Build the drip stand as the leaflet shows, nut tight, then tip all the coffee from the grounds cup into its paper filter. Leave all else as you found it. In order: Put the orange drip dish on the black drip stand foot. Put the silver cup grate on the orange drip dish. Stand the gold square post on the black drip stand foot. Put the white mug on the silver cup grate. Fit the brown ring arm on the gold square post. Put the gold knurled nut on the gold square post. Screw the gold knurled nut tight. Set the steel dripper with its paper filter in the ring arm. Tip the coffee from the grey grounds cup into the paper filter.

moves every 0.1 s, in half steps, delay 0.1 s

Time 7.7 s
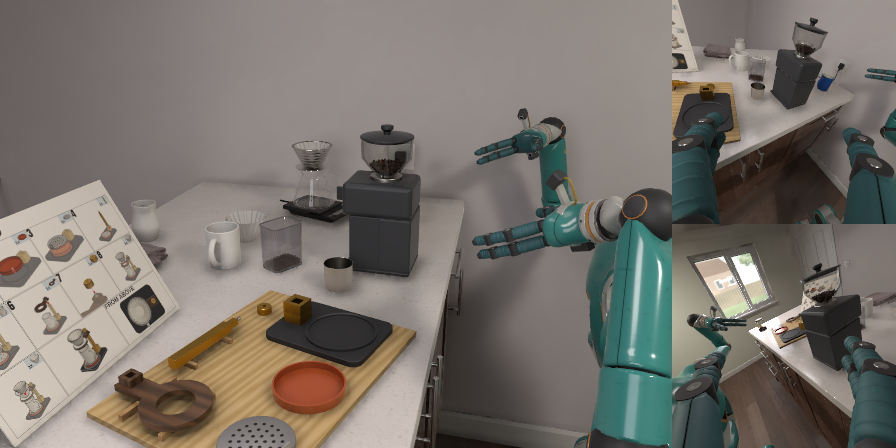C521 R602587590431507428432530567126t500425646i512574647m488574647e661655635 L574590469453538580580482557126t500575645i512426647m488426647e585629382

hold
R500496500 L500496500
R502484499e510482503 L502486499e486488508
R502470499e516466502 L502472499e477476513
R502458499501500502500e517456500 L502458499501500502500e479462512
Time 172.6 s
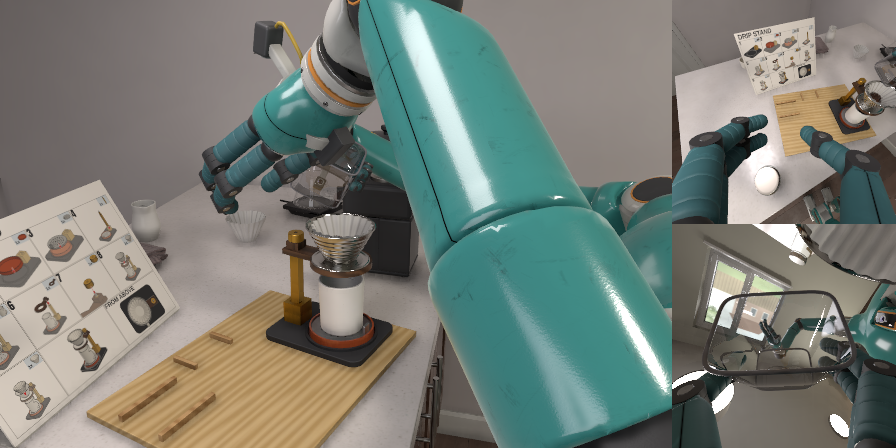C521 R498562471494500400589546495080t500449645i512547646m488546647e566589511 L482542375447567552570501571035t500527645i512474647m488474646e529546287

R477458464567506517500
R477460464565506518500
R477462468565506518500
R476468477565506518500
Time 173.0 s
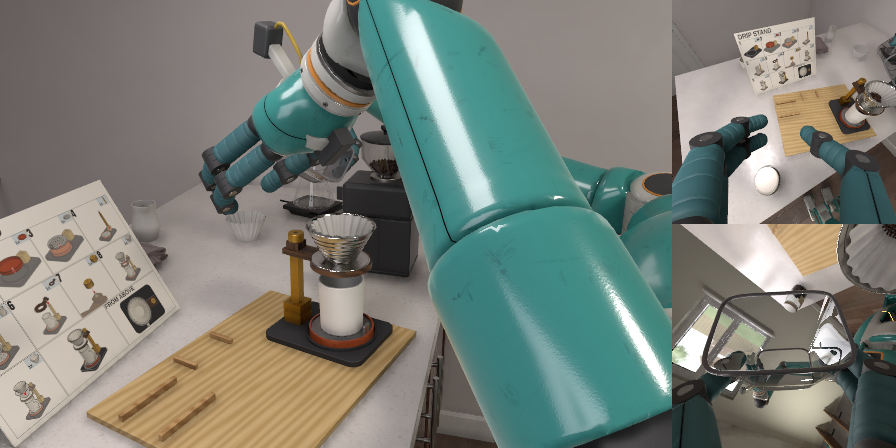C521 R492554463486551415581555519080t500449645i512547646m488546647e562566506 L482542375447567552570501571035t500527645i512474647m488474646e529546287

R477480496563506518500
R474494517562506516500
R474510543560506515500
R473524562560504515500
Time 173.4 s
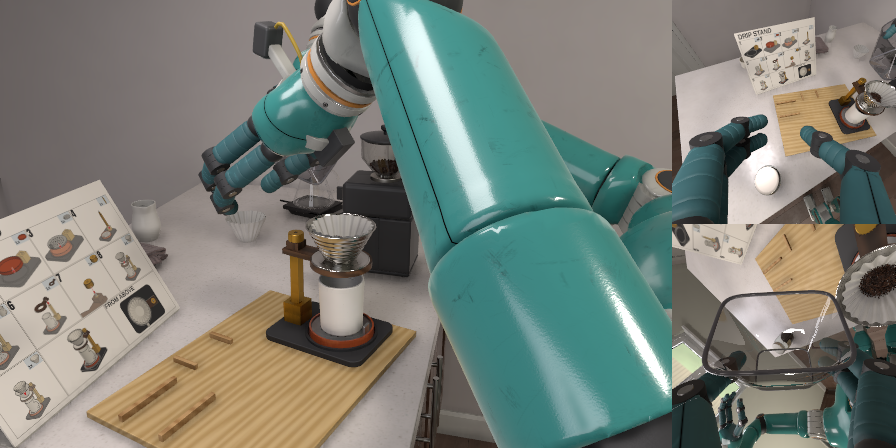C521 R486550463475582448576550542080t500449645i512547646m488546647e560548496 L482542375447567552570501571035t500527645i512474647m488474646e529546287

R472534577558504516500
R471540584558504516500
R473546584551504514500
R476550582546504512500
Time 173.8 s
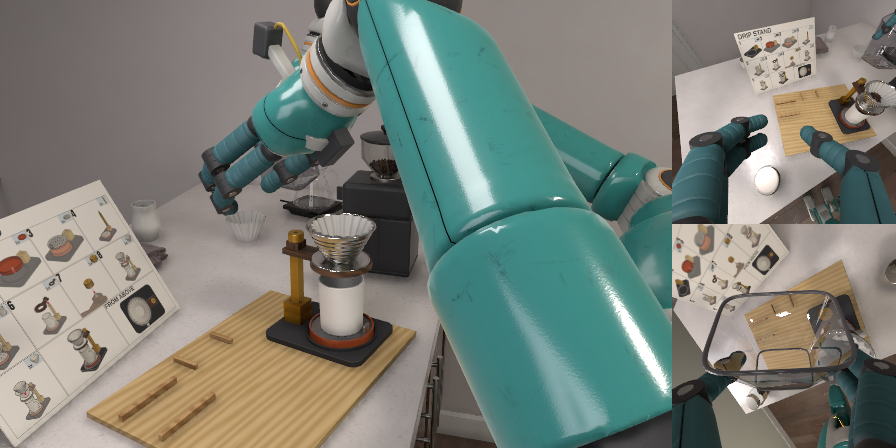C521 R480557480463592489572536559080t500449645i512547646m488546647e562545497 L482542375447567552570501571035t500527645i512474647m488474646e529546287

R480556581536504510500
R484560579529502508500
R488566578520502507500
R489568577515502505500
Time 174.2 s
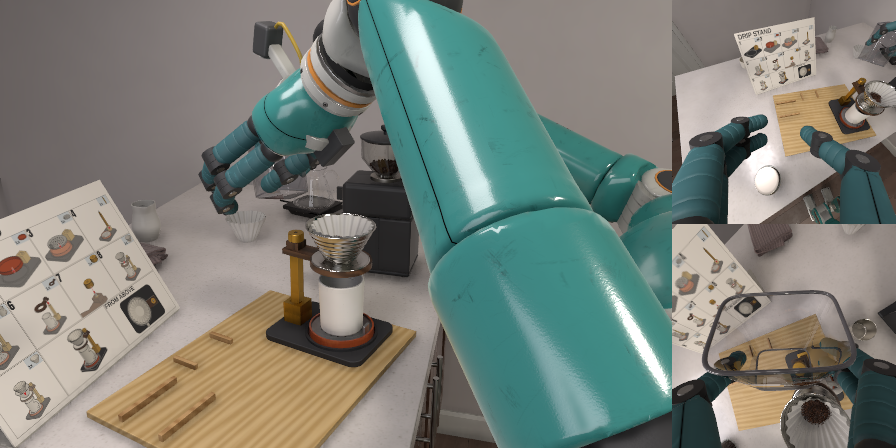C521 R475569498457589516572524565080t500449645i512547646m488546647e565551504 L482542375447567552570501571035t500527645i512474647m488474646e529546287

R489570577512500504500
R489570577512500504500
R489572577512500504500
R491570576512502504500
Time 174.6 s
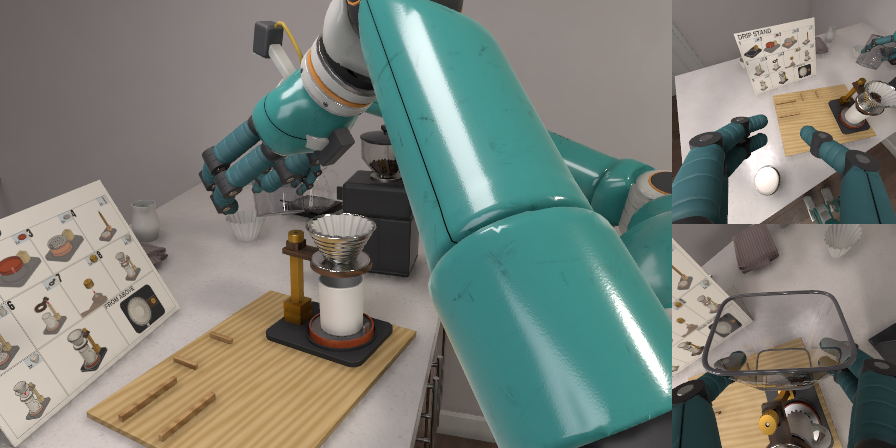C521 R473585516454585525572519567080t500449645i512547646m488546647e569559511 L482542375447567552570501571035t500527645i512474647m488474646e529546287

R491570576512502504500
R489568577512500504500
R489570577512502504500
R491572575512502504500
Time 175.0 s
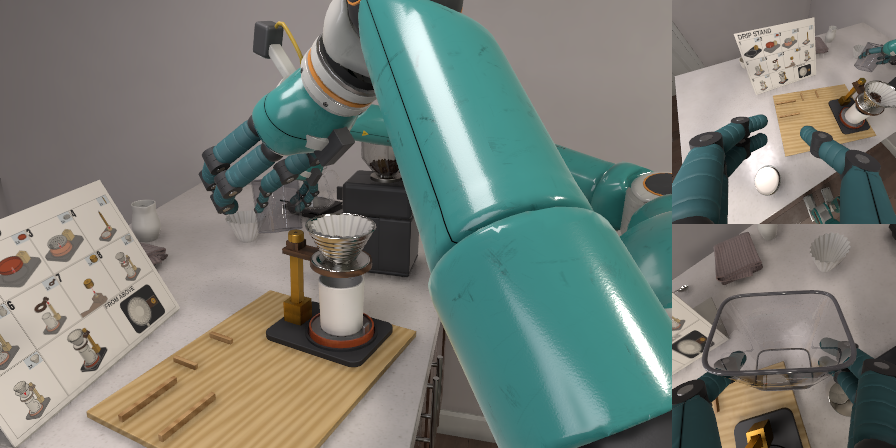C521 R470600533452581533572514568080t500449645i512547646m488546647e571568515 L482542375447567552570501571035t500527645i512474647m488474646e529546287

R492570574515500505500
R495572575519502505500
R496574572524502508500
R499572569527502509500
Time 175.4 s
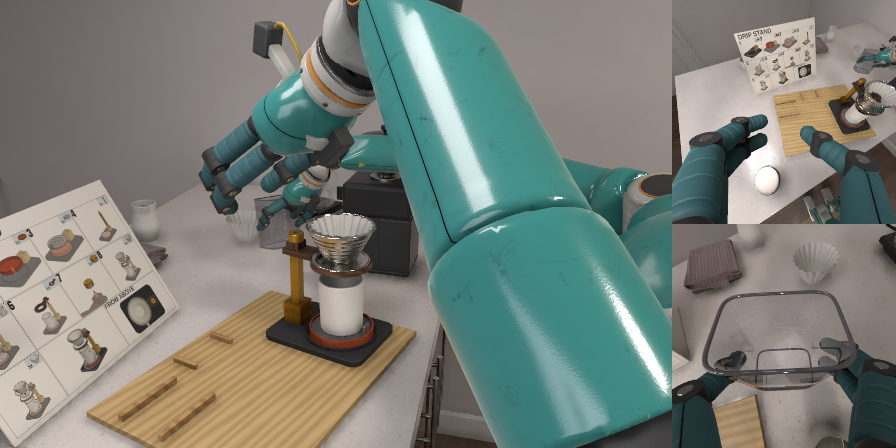C521 R468615550450576543572509569080t500449645i512547646m488546647e571576516 L482542375447567552570501571035t500527645i512474647m488474646e529546287

R500558554524502506500
R499542537517500504500
R501520519510500503500
hold
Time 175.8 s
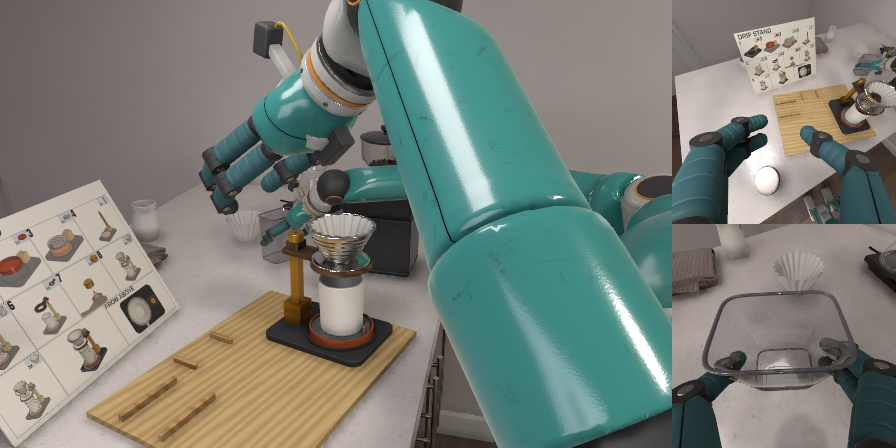C521 R468628562448565555573500569080t500449645i512547646m488546647e572584516 L482542375447567552570501571035t500527645i512474647m488474646e529546287

R500500500
hold
hold
R500500500
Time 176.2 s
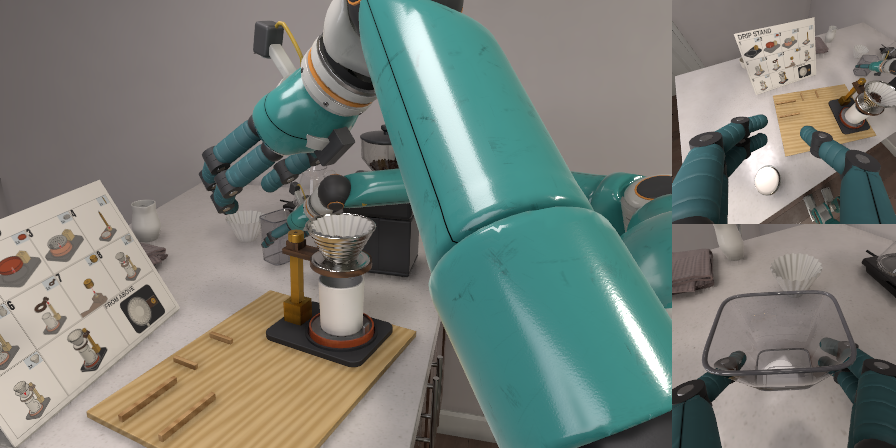C521 R468629563448564556573499568080t500449645i512547646m488546647e572585516 L482542375447567552570501571035t500527645i512474647m488474646e529546287

R500502500501500502500
R500508500
R500512500
R500510500500502500500
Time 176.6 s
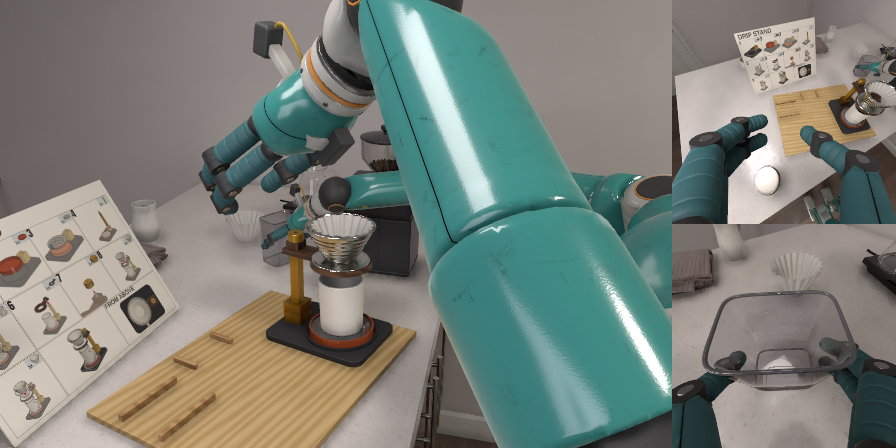C521 R468630563447563557573500568080t500449645i512547646m488546647e572585517 L482542375447567552570501571035t500527645i512474647m488474646e529546287

R500510500
R500510500
R500510500
R500510500
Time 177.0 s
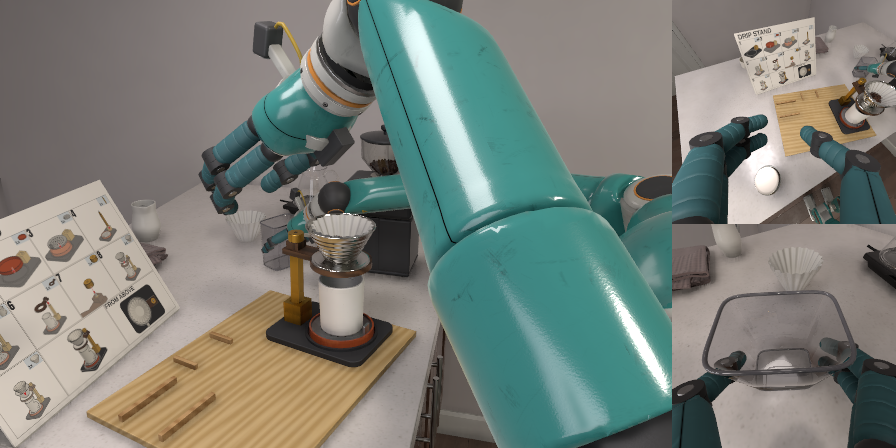C521 R468632563448563557574500568080t500449645i512547646m488546647e572587516 L482542375447567552570501571035t500527645i512474647m488474646e529546287

R500512500
R500510500
R500514500
R500500500
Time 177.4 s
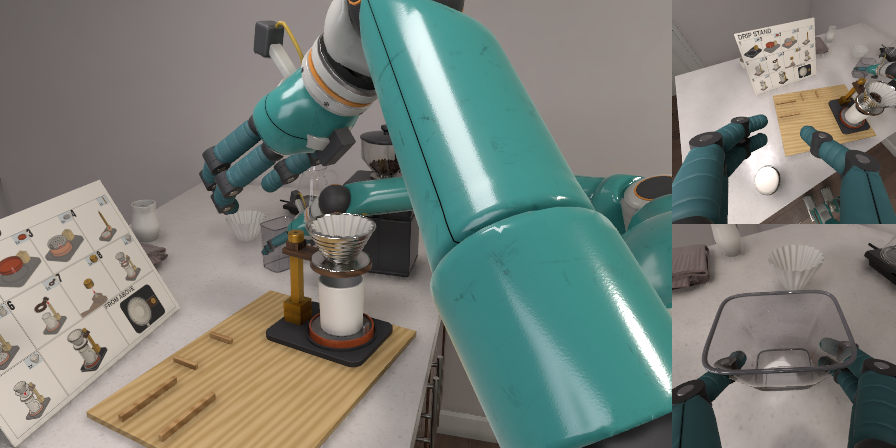C521 R468634563447563557574500568080t500449645i512547646m488546647e571587516 L482542375447567552570501571035t500527645i512474647m488474646e529546287

hold
hold
hold
hold
hold
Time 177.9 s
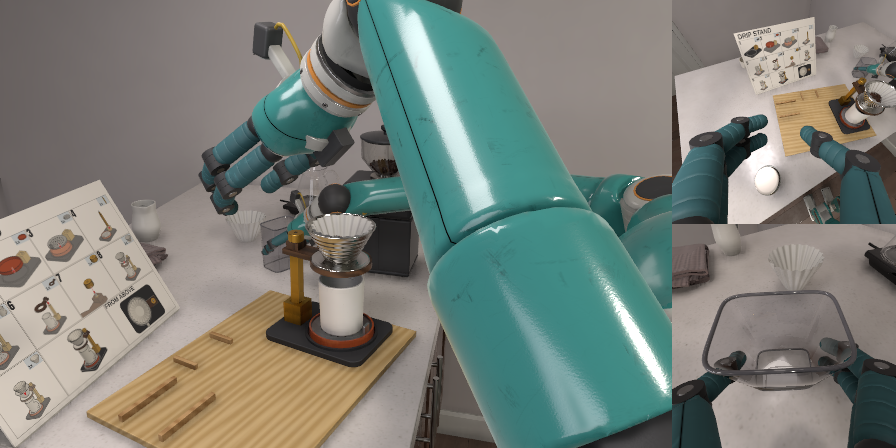C521 R468634563448563557574500568080t500449645i512547646m488546647e571587516 L482542375447567552570501571035t500527645i512474647m488474646e529546287

Rt500513500i500489500m500490500
Rt500499500i500500501m500500501
Rt500499500i500501500m500502500
Rt500498500i500503500m500503500
Rt500497500i500503500m500503500
Rt500494500i500508500m500507500
Rt500495500i500506500
Rt500498501
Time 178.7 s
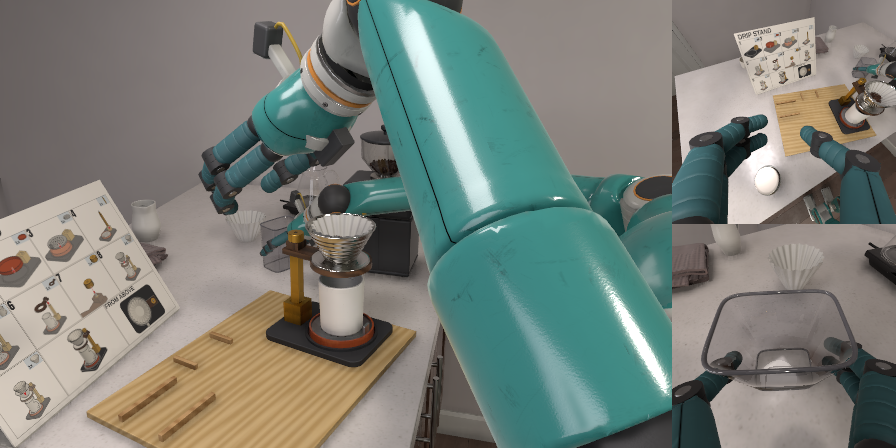C521 R468634563448563557574500568092t500443645i512553647m488552647e571587516 L482542375447567552570501571035t500527645i512474647m488474646e529546287

hold
Rt500501500
R503494497t500497500i500505500m500505500 L500500500
R509484490
R516468481i500504500
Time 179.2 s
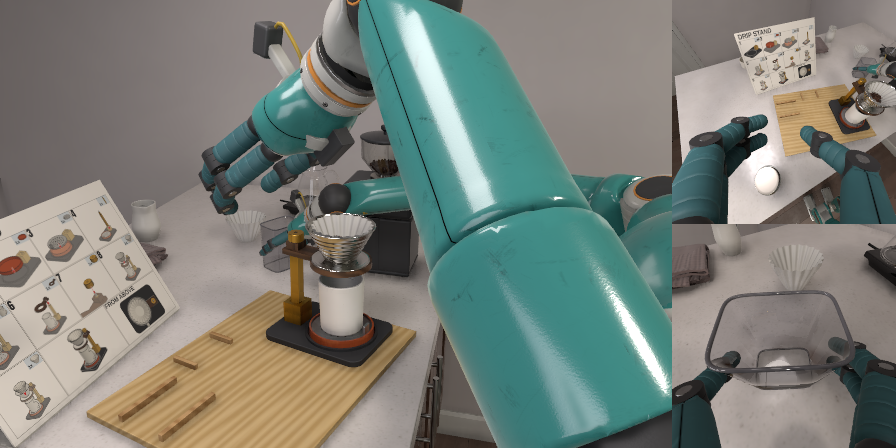C521 R468633563448563557574500568097t500442646i512556647m488556647e572587516 L482542375447567552570501571035t500527645i512474647m488474646e529546287

R521454472498500501500
R526446468
R526444466
R523440465
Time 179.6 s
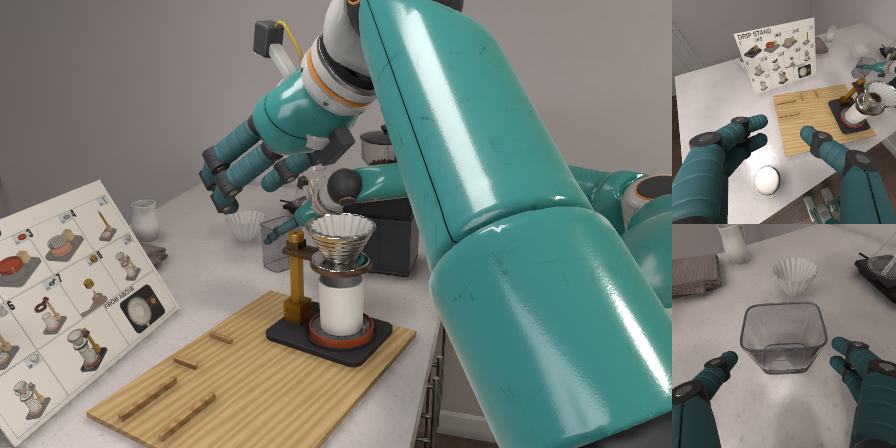C521 R474623557447563557573500568103t500439646i512560647m488560647e578582521 L482542375447567552570501571035t500527645i512474647m488474646e529546287

R522432463
R521426462
R516420459
R516416457
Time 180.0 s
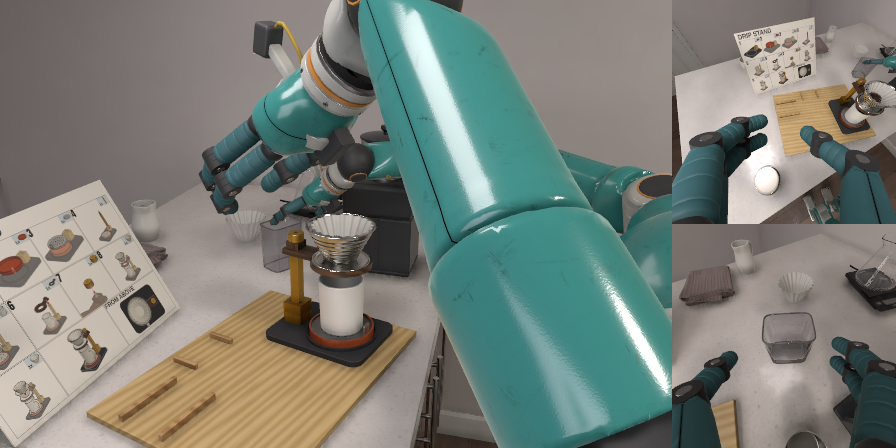C521 R478607548447563557573500568104t500439646i512560647m488560647e583574524 L482542375447567552570501571035t500527645i512474647m488474646e529546287

R516416457
R516416459
R516418459
R513428463
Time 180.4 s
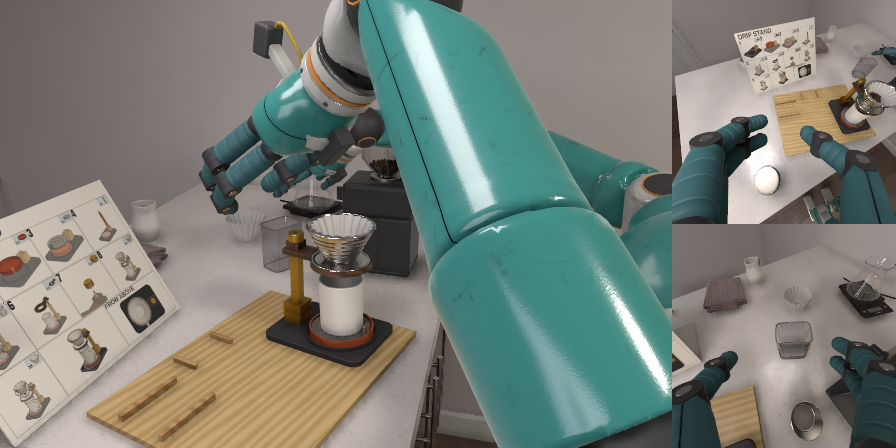C521 R482589539447563557573501568104t500439646i512560647m488560647e584565524 L482542375447567552570501571035t500527645i512474647m488474646e529546287

R508442471
R504466483
R502486493
hold
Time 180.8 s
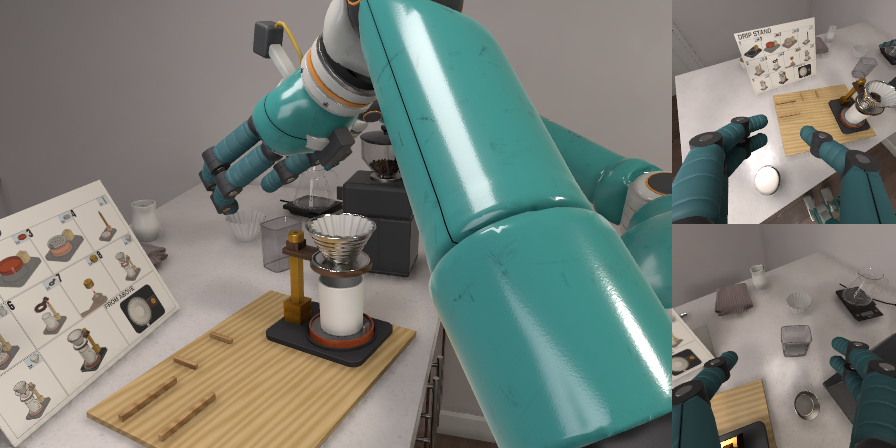C521 R484578534447564556573500568104t500439646i512560647m488560647e584560522 L482542375447567552570501571035t500527645i512474647m488474646e529546287

hold
hold
hold
hold
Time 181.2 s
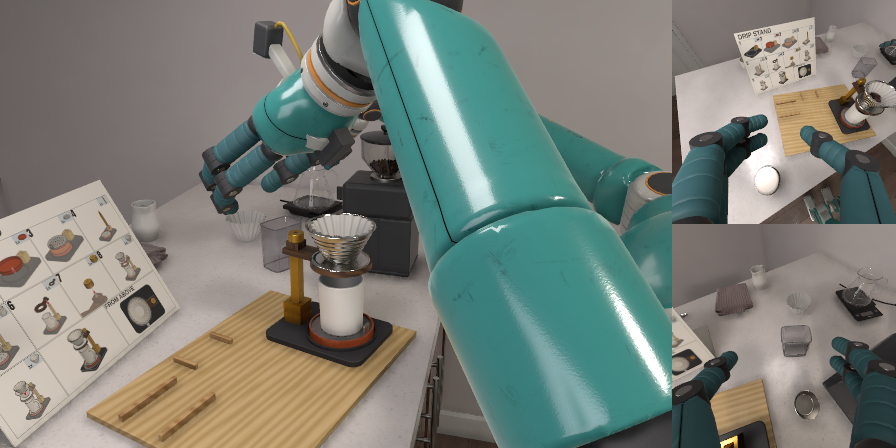C521 R484578534447564556573500568104t500439646i512560647m488560647e584559522 L482542375447567552570501571035t500527645i512474647m488474646e529546287

hold
hold
hold
hold
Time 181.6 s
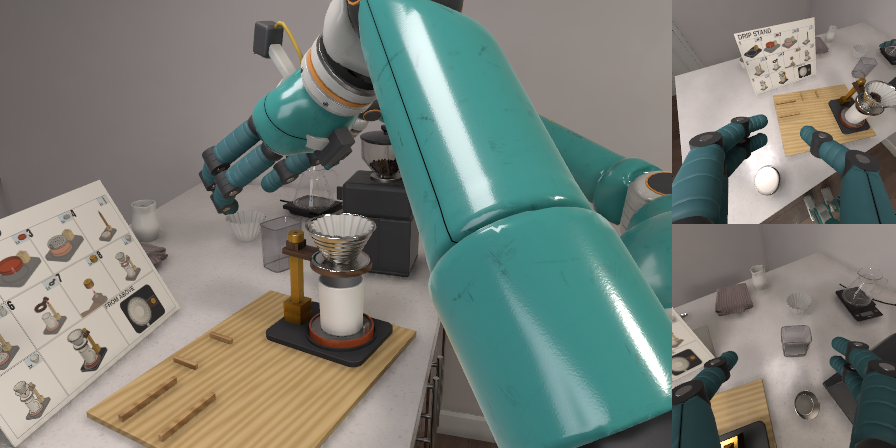C521 R484578534447564556573501568104t500439646i512560647m488560647e584559522 L482542375447567552570501571035t500527645i512474647m488474646e529546287

done
